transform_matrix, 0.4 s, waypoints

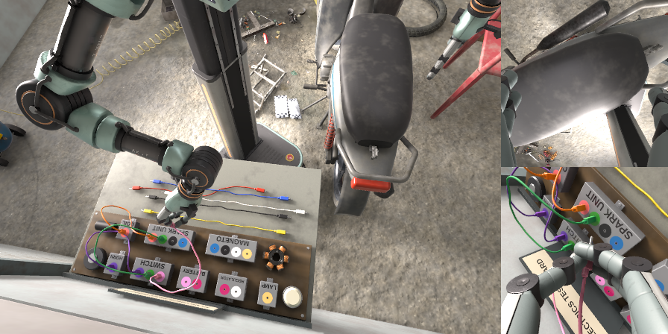R 197 -515 167, -22 -59 -78, 26 73 -63, 0, tips 0 -6 144, 12 -2 144, -12 14 148. L 502 326 221, 0 0 -100, 0 -100 0, 126, tips 0 75 145, 12 -74 147, -12 -74 147. Base. Camera 501 -447 844, -32 24 -91, 76 64 -10
right matrix: -0.941 0.260 -0.219 0.197 0.340 0.732 -0.590 -0.515 0.007 -0.630 -0.777 0.167; gripper: 0.000; thumb: 0.000 -0.006 0.144; index: 0.012 -0.002 0.144; middle: -0.012 0.014 0.148
left matrix: 1.000 0.000 -0.002 0.502 0.000 -1.000 0.000 0.326 -0.002 0.000 -1.000 0.221; gripper: 0.126; thumb: 0.000 0.075 0.145; index: 0.012 -0.074 0.147; middle: -0.012 -0.074 0.147
base: 0.000 0.000 0.000

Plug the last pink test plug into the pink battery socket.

right matrix: -0.603 0.795 -0.069 0.279 0.651 0.440 -0.619 -0.574 -0.462 -0.417 -0.783 0.131; thumb: 0.000 0.016 0.131; index: 0.012 -0.015 0.136; middle: -0.012 -0.012 0.136
left matrix: 1.000 0.000 -0.003 0.502 0.000 -1.000 -0.001 0.326 -0.003 0.001 -1.000 0.221
